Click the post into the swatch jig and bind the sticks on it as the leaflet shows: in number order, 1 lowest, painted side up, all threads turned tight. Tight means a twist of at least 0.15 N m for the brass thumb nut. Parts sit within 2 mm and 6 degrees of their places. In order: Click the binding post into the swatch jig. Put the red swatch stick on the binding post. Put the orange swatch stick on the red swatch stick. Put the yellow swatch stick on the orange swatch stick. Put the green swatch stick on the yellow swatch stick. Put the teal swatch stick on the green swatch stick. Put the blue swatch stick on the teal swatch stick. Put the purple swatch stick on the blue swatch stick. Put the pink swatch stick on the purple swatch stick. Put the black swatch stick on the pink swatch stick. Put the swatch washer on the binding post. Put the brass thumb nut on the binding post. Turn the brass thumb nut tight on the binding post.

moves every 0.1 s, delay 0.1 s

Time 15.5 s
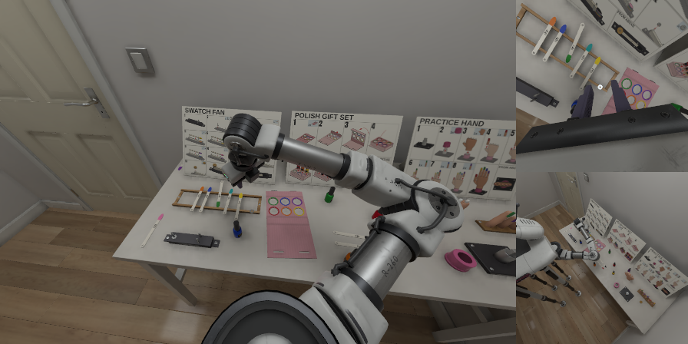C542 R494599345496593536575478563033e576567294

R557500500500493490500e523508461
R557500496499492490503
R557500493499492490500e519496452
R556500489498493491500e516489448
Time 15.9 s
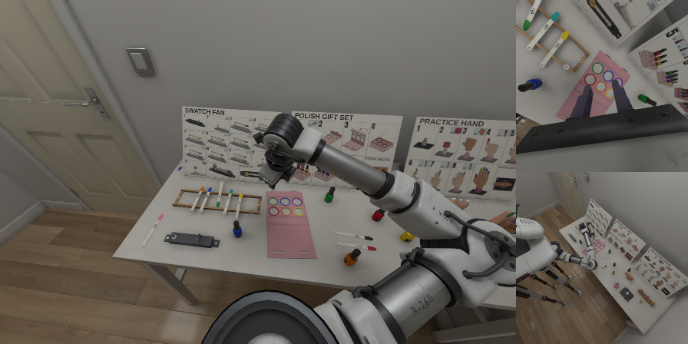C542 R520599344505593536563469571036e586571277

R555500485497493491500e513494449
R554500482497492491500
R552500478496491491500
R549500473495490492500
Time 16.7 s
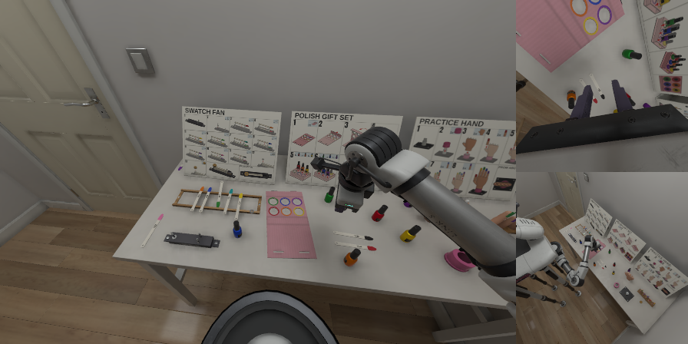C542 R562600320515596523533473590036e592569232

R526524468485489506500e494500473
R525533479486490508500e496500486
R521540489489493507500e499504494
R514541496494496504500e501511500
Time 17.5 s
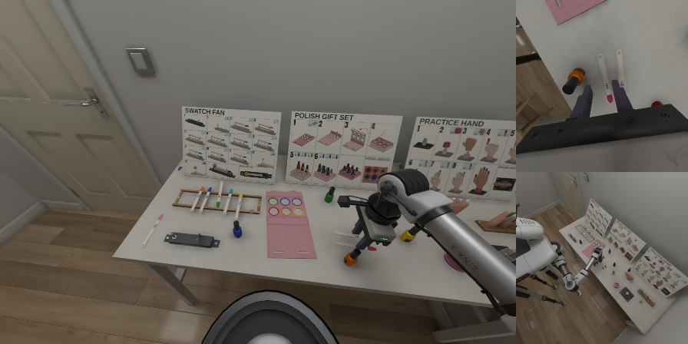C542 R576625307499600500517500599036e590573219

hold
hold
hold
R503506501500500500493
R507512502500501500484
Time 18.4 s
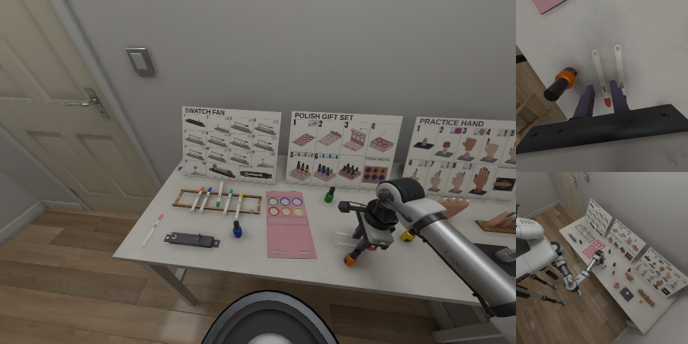C542 R579632308500600500518500598022e590577219

R501509500
R500506500
hold
hold
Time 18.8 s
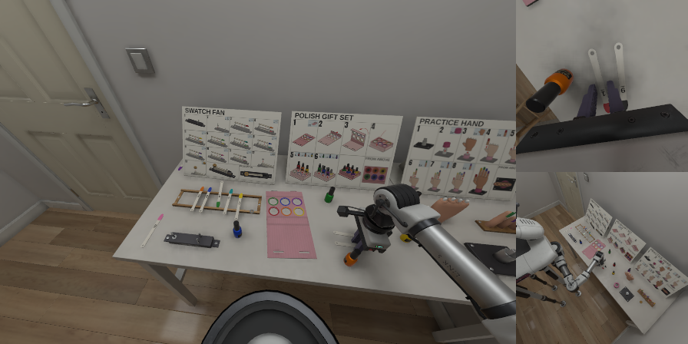C542 R580637308500600500518500598020e590579219

R500502500500500500480
hold
hold
hold
hold
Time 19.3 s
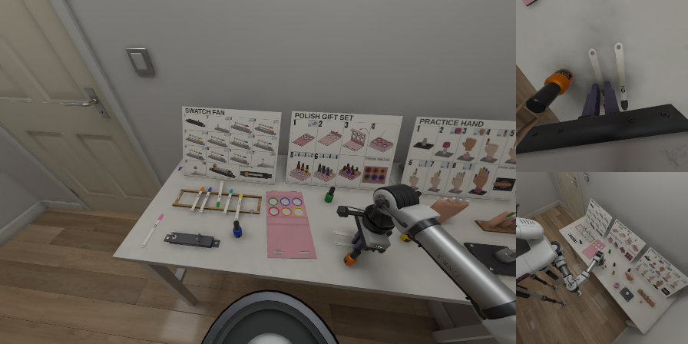C542 R580637308500600500518500598009e590579219

R500499500
R500494500
R500483500
R499475500
R500473500
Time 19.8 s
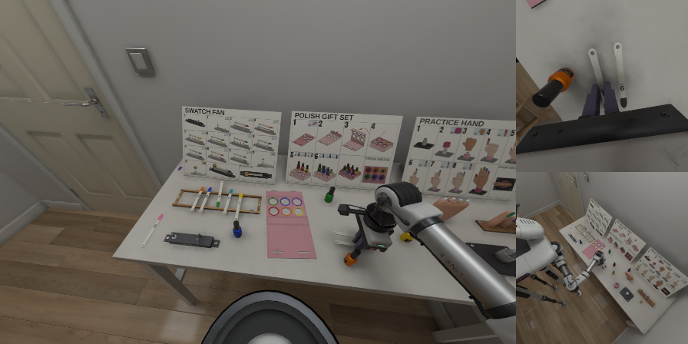C542 R579633308500600500518500598009e590577219

R500475500
R500482500
R500491500
hold
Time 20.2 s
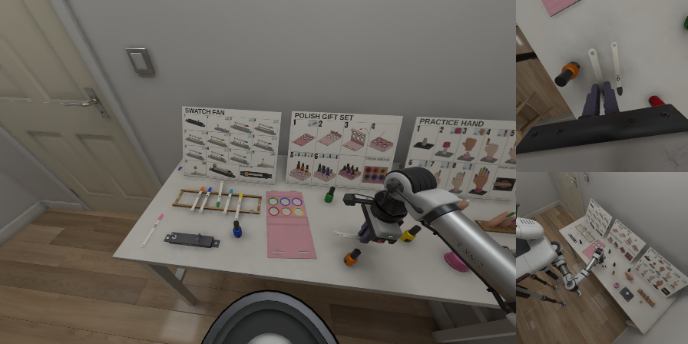C542 R579623308500600500518500598009e590572219

hold
R500500500
hold
R499498500
R497487501501500499500
R493474501502500497500
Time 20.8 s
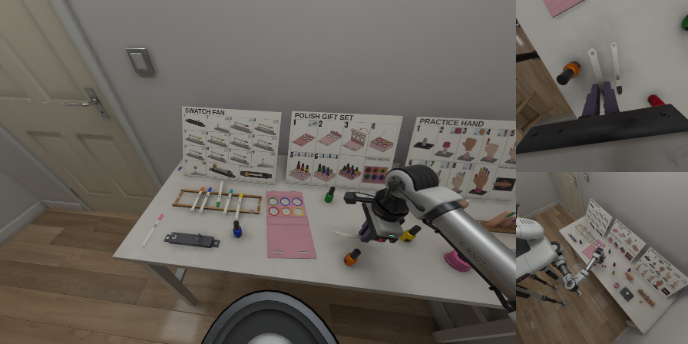C542 R579622308500600500518500598009e589572219

R485464501505499495500
R478460504508499493500
R472465514510500492500
R470473524512500491500
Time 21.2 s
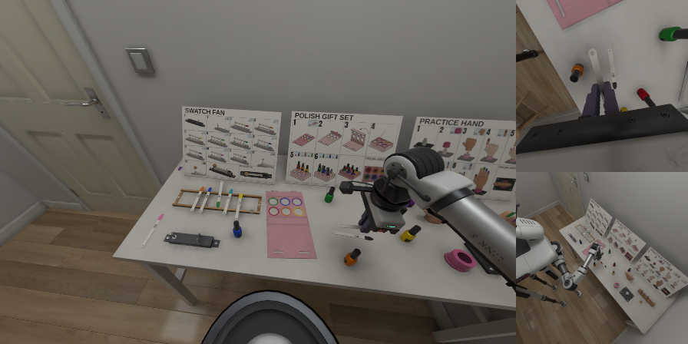C542 R573607309508599508517491598009e588564218

R470484536513499493500
R469492543512498496500
R464497542510498499500
R458499537508499501500
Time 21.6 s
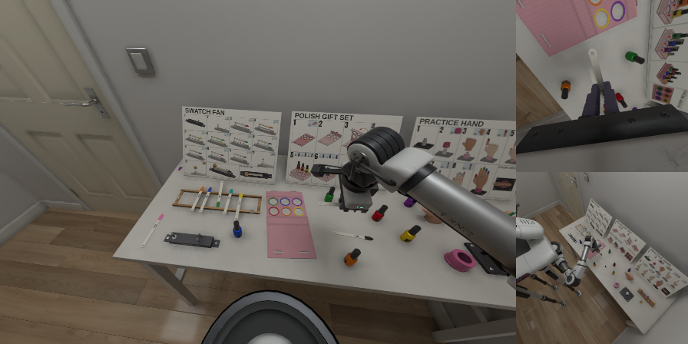C542 R560599324518595525514472595009e589557230

R452500531506499504500
R448500525504498505500
R446500520502498505500
R445500516502498506500e491496546
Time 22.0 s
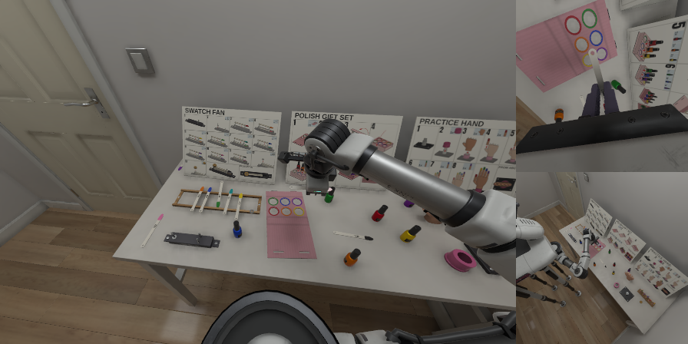C542 R540599338514593534513464592009e589554249

R444500512501498506500
R443501509501498506500
R442500506501498506500
R442500502501498506500
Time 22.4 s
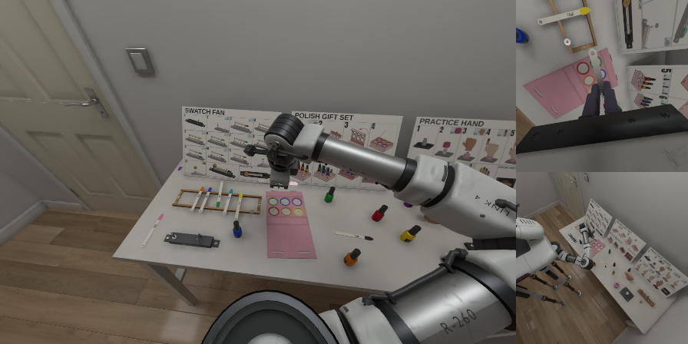C542 R515599344505593536514464592009e584550269

R443500498500499506500
R443500495499499507500e476497539
R443500490498498506500e476511544
R445500484497498505500e473511543
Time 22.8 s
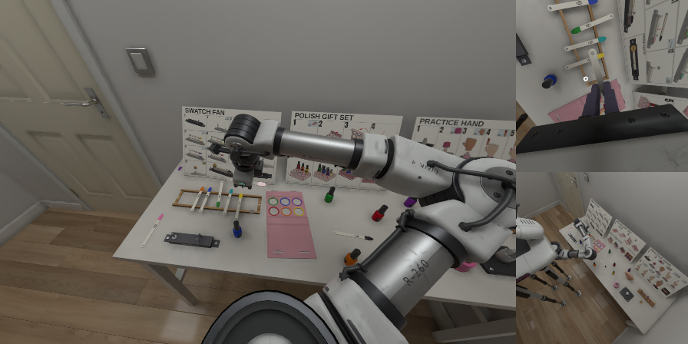C542 R490599344496593536515465592009e574547287

R448500477495498504500
R452501470493498503500
R459502462490499501500e467501531
R466503457487499498500e465508533
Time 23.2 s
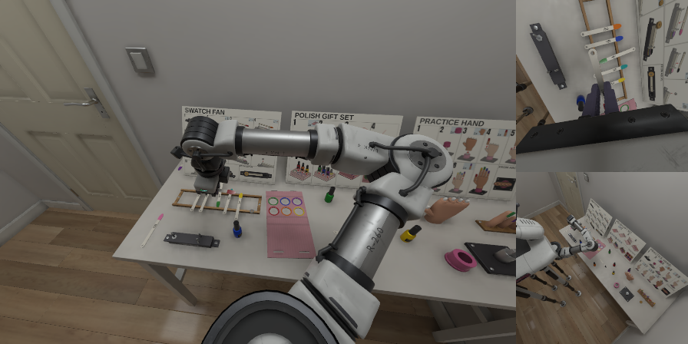C542 R466599335489595529515472595009e561547304

R470505458485499495500e459503530
R472507463484499493500
R477509476487500493500
R484509489492500495500
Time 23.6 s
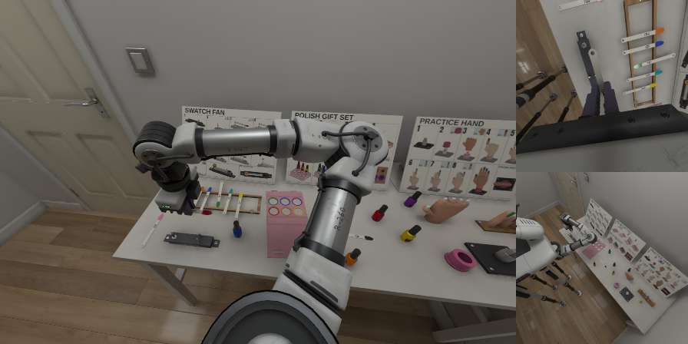C542 R452601317495600508513493599009e544548317

R492506496496500498500
R497503499
hold
hold
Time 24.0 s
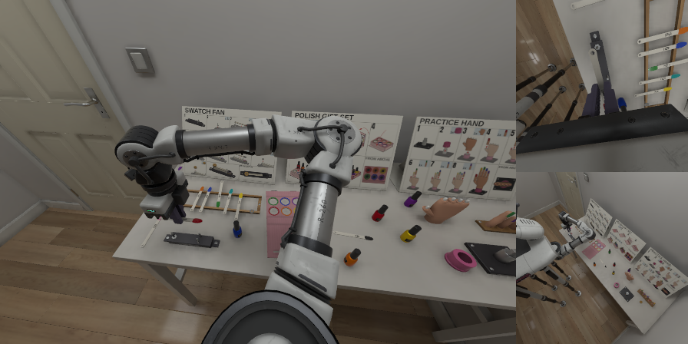C542 R447604314500600500513500599009e537548320

hold
R500511500
R500523500
R500532500
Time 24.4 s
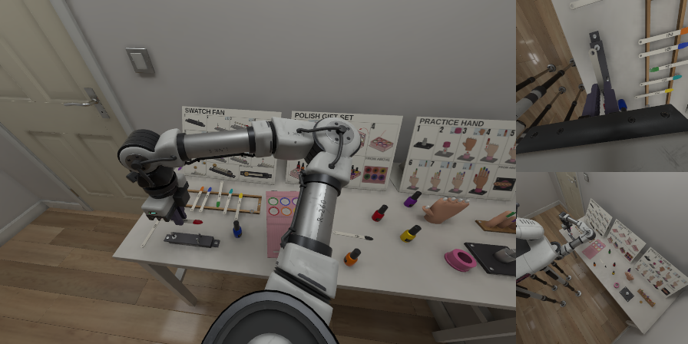C542 R447607314500600500513500599009e537549321

R500535500
R499529500
R500521500
R500512500
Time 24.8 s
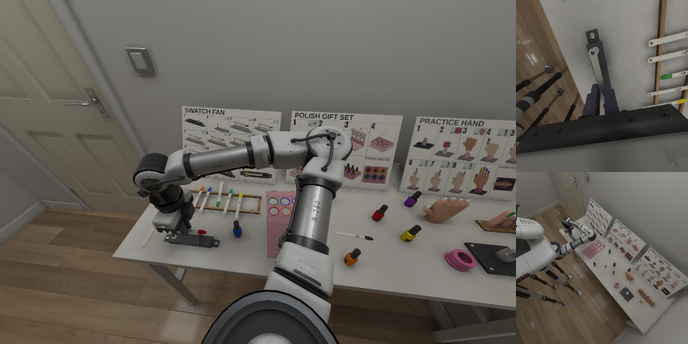C542 R447620314500600500513500599009e536555323

R500505500
hold
hold
hold
R501502500
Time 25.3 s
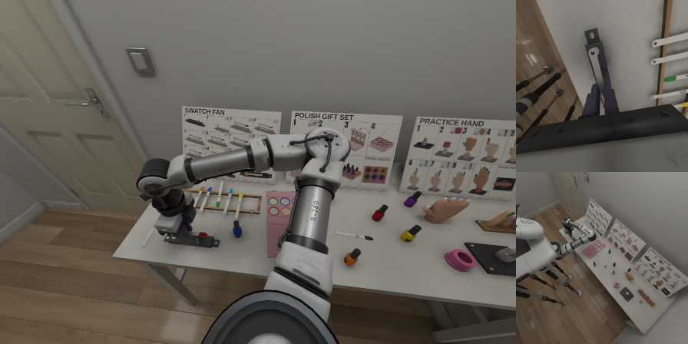C542 R447623314500600500513500599009e536556323

R502504500
R501505500
R501505500
R501505500
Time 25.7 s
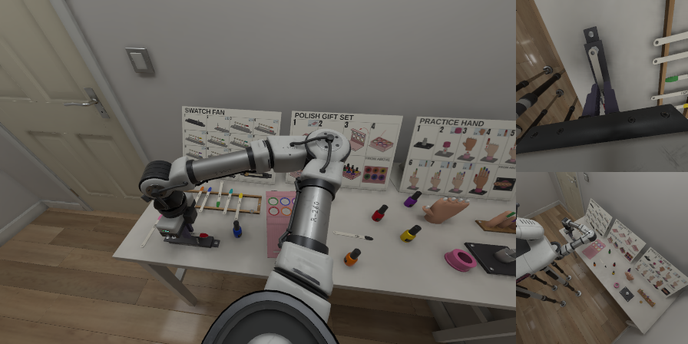C542 R448624314500600500513500599009e537557323

R500504500
R500503500
R500503500
hold
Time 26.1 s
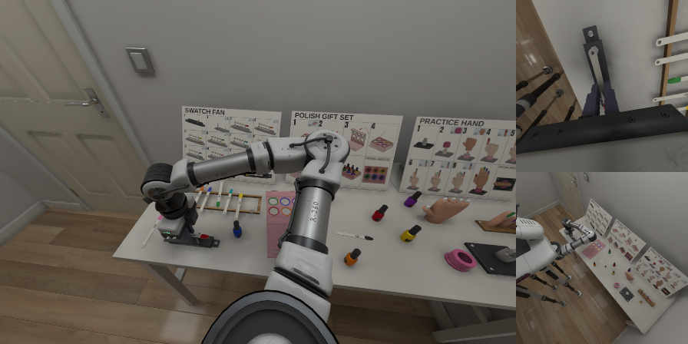C542 R448626314500600500513500599009e537558324

hold
hold
R500502500
R500505500
R500505500
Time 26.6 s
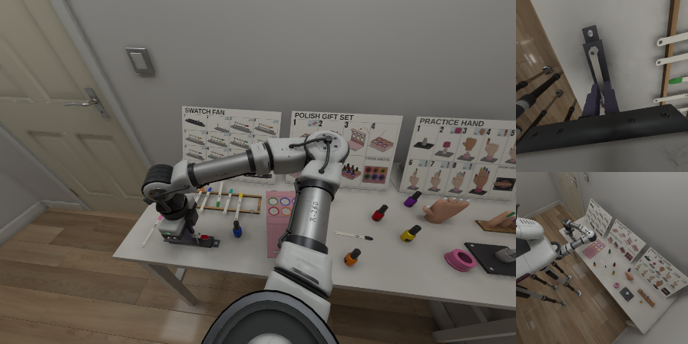C542 R448627314500600500513500599009e537558324

R501504500
R501504500
R500504500
R500504500
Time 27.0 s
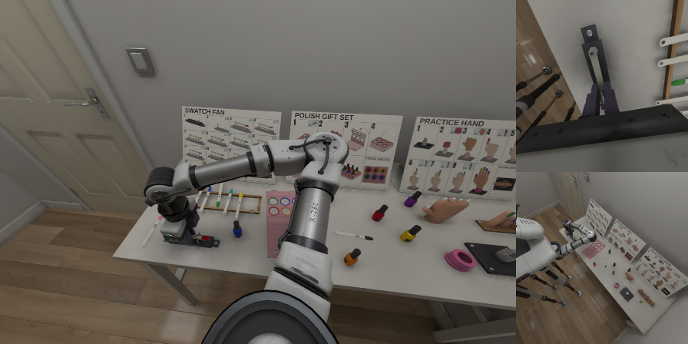C542 R448629314499600500513500599009e537559324

R500503500
R500502500
hold
hold
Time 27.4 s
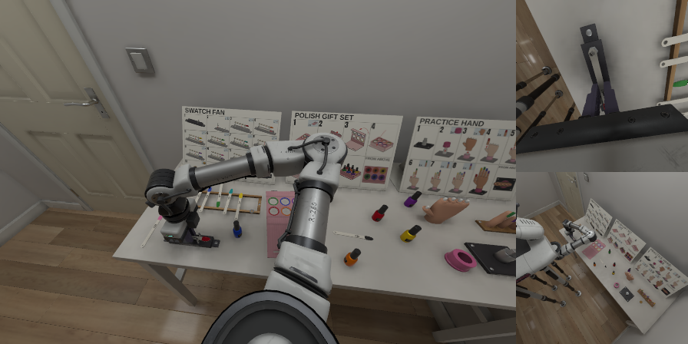C542 R448630314500600500513500599009e537559324

hold
R500503500
R500506500
R500506500
R500505500500500500510
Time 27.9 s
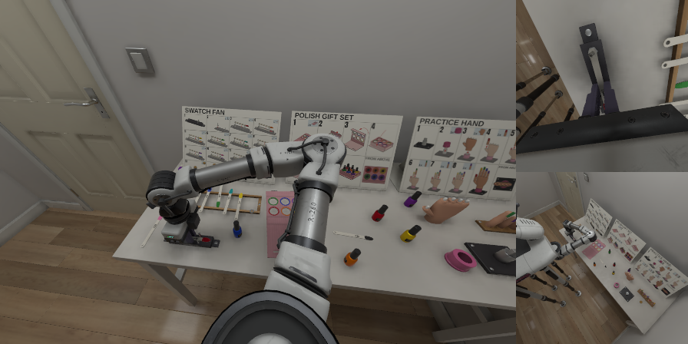C542 R448632314500600500513500599009e536560324

R500503500500500500509
hold
hold
hold
R500502498
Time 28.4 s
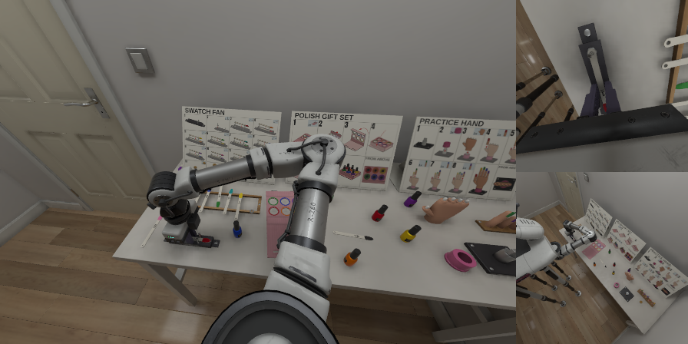C542 R448632315500600500513500599018e536560324

hold
hold
R500491498
R500478499500499500500
R499466502502497501500
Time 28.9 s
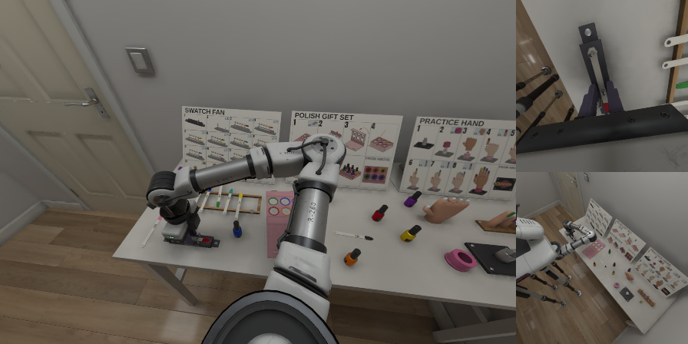C542 R448631314500600500513500599018e536560324

R498460506504495502500
R497464512507489504500
R496472517510484506503
R495482521513481506500
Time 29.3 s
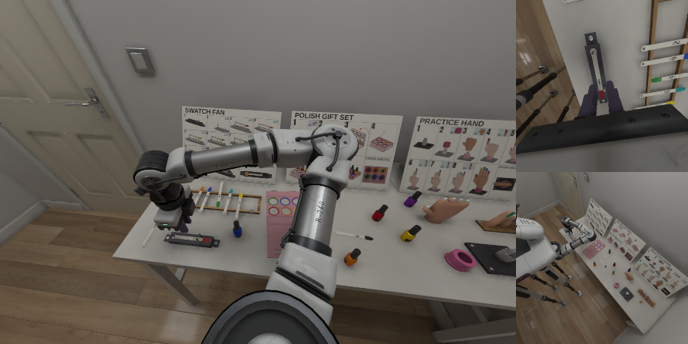C542 R447615317496600507503493600018e539553321

R494489523515479505505
R494494524515477503500
R495497525515476501503
R496499525513476498500
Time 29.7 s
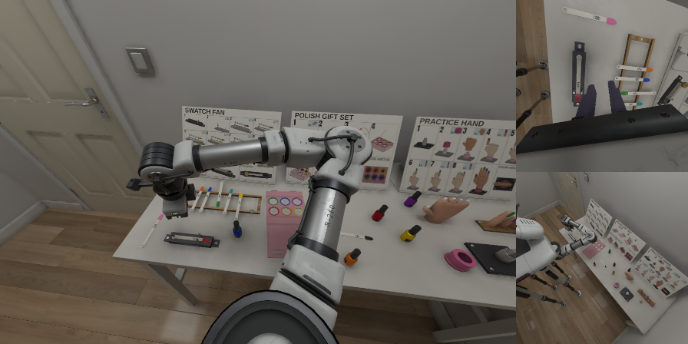C542 R445609327484596524473472592023e544553319

R496500525510476495503
R495500525508476493500
R496500524506475491500
R497500522502475489500e492504506
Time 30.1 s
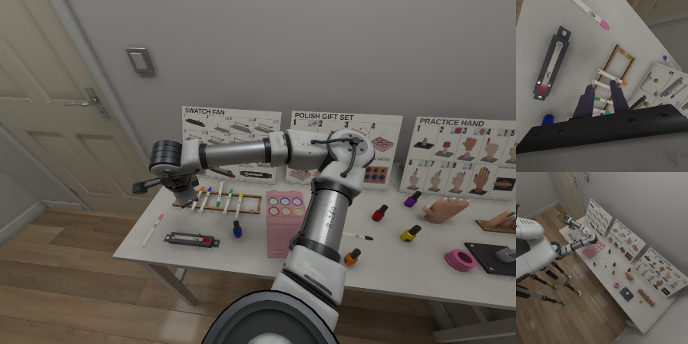C542 R443609338480592533441462571029e545555319

R497501521499476488500
R497502520495477488500
R498504518492477487500
R499507516489478487500
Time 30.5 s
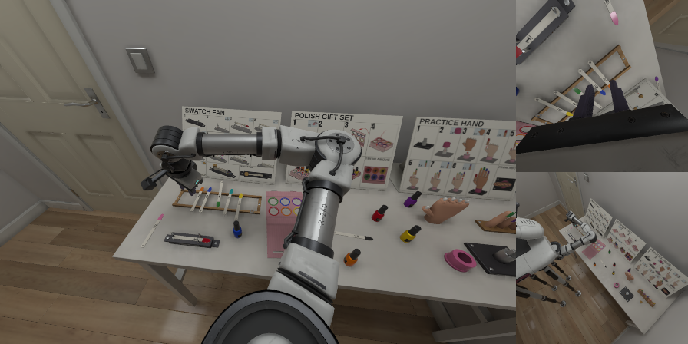C542 R442610347485596524414475544029e540556322

R499510514488480489500
R499517511489484491500
R500522508492488494500
R500522505495493497500
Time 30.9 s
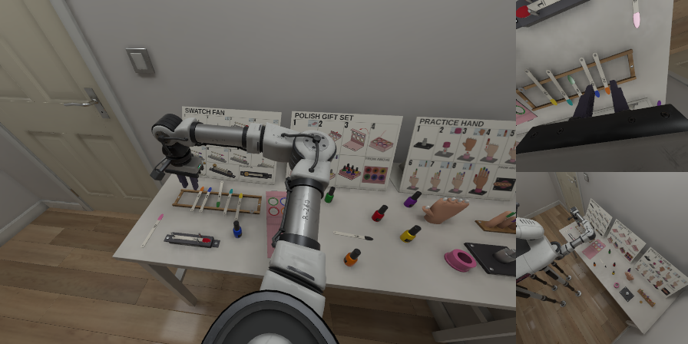C542 R442615354497600505402496519029e530560327

R500518502
R500511500
R500505500
hold
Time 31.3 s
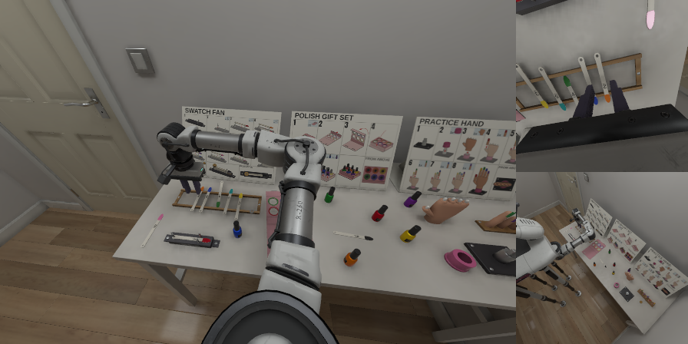C542 R442622355500600500401500513029e528564328

hold
hold
R500509502500500499493
R500519503500500499490
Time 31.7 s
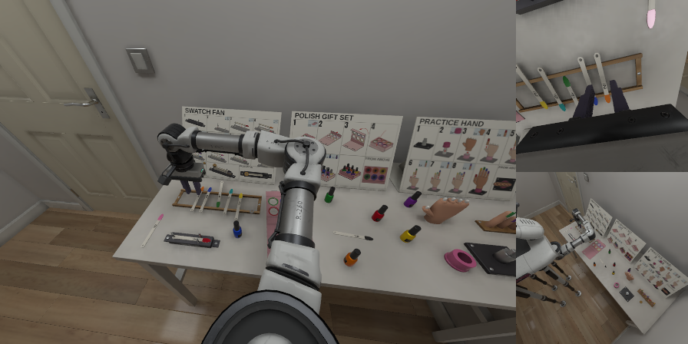C542 R442623355500600500401500513029e528564328

R500524503
R500523502
R500516502
R500509501
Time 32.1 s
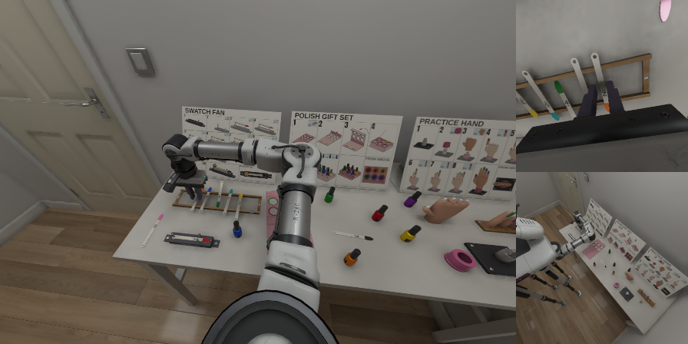C542 R442633356501600500401501513019e527569329

R500504500
hold
hold
R500500500500500500481
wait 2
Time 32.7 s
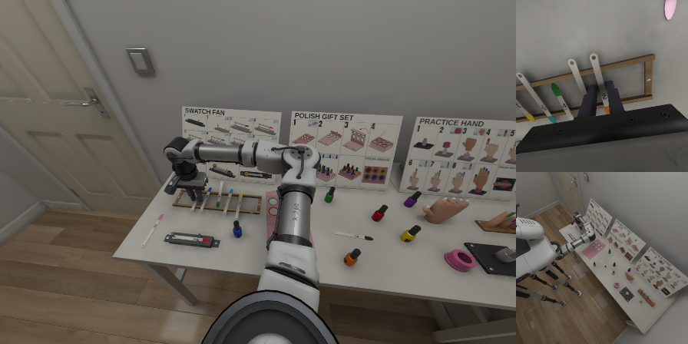C542 R442634356501600500401501513019e527570329

hold
hold
hold
R500499500
R500496500
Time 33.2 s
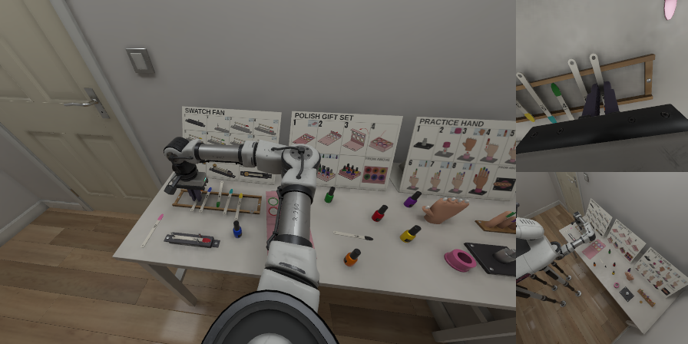C542 R442634356501600500401501513009e527570329

R500491500
R500483500
R500476500
R500473500
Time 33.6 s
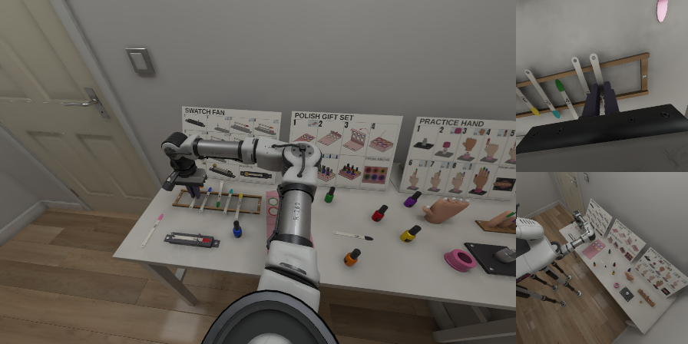C542 R442629356500600500401500513009e527568329

R500475500
R500483500
R500491500
R500497500
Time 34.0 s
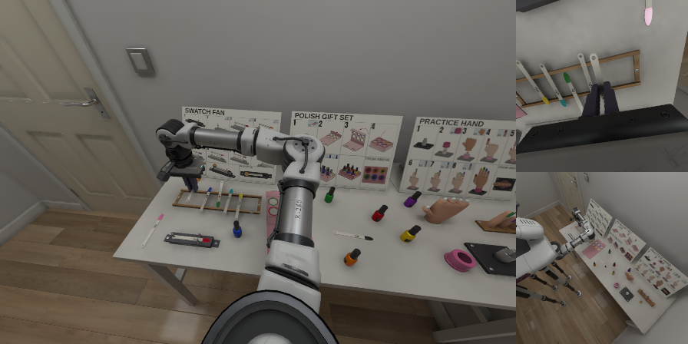C542 R442620356500600500401500513009e527563328

hold
hold
R500492497503504502500
R500484494506508505500
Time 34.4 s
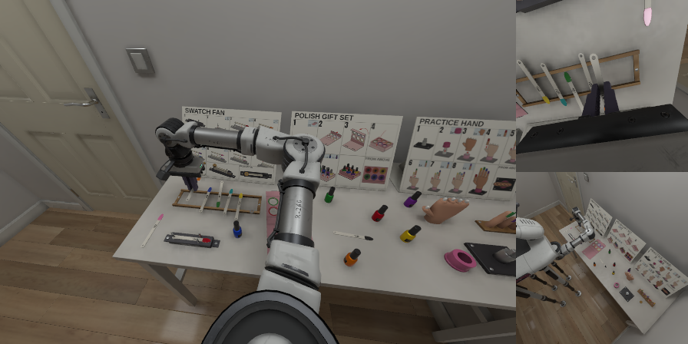C542 R442619356500600501401500513009e527562328

R500481490510513508500
R500483487512517510500
R500487485511519511500
R501491484509521512500
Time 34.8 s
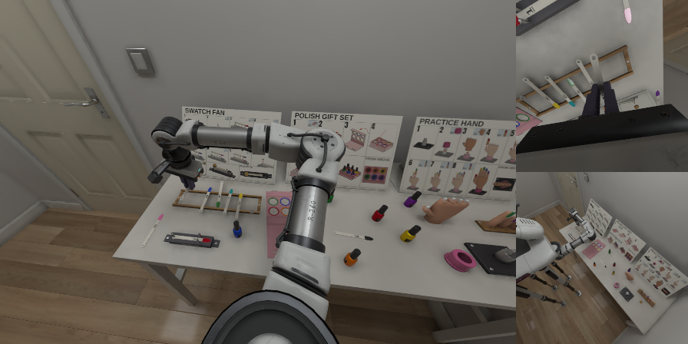C542 R442611351490598517407484533009e534557324

R501496482507522513500e519497490
R501498480505522513500e516500492
R502499478501523512500e511500494
R502500477497524510500e507501497
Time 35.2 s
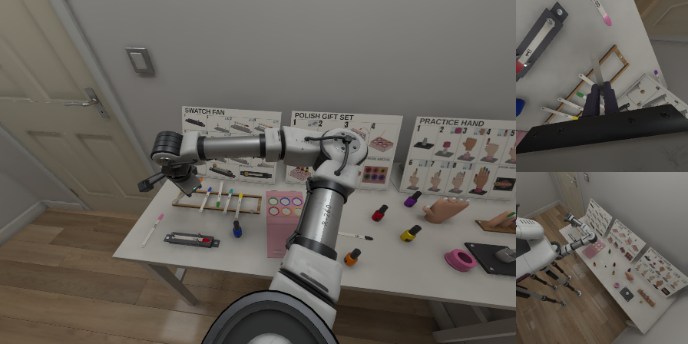C542 R442609343480593532427464559009e543555320

R503500476494524509500e503498497
R503500476492524507500e501498499
R504501475489524505500
R504502475487523502500
